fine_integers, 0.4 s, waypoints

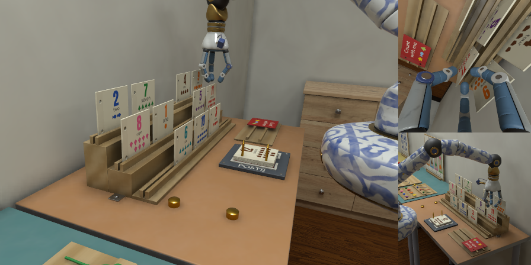R 589 -231 176, 0 1 -100, 100 0 0, 30, tips 0 -25 147, 18 10 147, -20 11 147. Base. Camera 277 701 301, 34 -89 -31, -93 -37 5
58894,-23111,17633,-22164,-22148,-41,2958,0,-2473,14675,1805,1045,14679,-1972,1142,14679,0,0,0

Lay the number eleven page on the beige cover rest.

59642,-23255,17087,-22269,-22261,-134,2500,0,-2386,14679,1782,1013,14641,-1824,1066,14644,-1,-18,0
